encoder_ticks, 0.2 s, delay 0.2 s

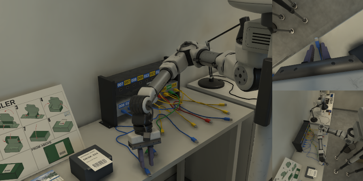R joints 21 89 -110 126 -93 67 123, 478 256 805, -19 7 -98, 34 94 0, 24. Torso joints 666. Camera -183 848 1457, 71 -60 -38, -65 -76 -3
2291,3061,794,3483,990,2816,3453,24,666

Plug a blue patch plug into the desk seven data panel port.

2291,3057,786,3480,982,2811,3450,24,666
